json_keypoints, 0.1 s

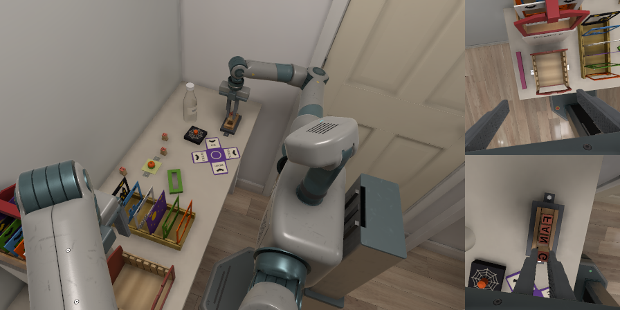R 393 -554 93, 0 0 -100, -100 0 0, 18. L 424 303 405, 0 0 -100, 0 -100 0, 128. Base. Camera 190 431 989, 11 -64 -76, -95 -29 11
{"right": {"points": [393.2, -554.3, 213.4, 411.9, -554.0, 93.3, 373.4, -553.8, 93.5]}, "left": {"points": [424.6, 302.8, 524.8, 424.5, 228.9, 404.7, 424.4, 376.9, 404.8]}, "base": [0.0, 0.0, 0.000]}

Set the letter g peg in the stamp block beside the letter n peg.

{"right": {"points": [393.6, -554.2, 206.6, 403.4, -553.8, 86.5, 382.9, -553.7, 86.6]}, "left": {"points": [424.4, 302.9, 524.9, 424.4, 228.8, 404.9, 424.3, 376.8, 404.8]}}
